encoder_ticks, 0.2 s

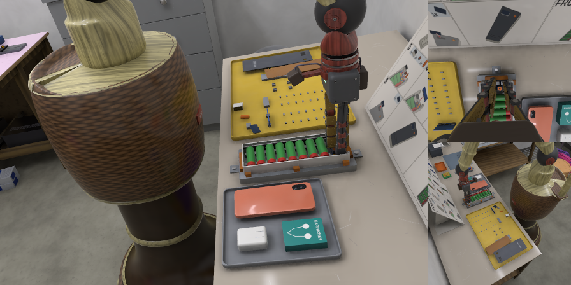R joints 19 28 33 96 0 23 -23, 526 -166 806, -1 0 -100, 8 -100 0, 18. Torso joints 252. Camera 435 -822 1314, -20 79 -58, 98 11 -19
2260,2370,2424,3138,2047,2309,1788,18,252

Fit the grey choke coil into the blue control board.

2261,2359,2423,3146,2050,2308,1784,0,252
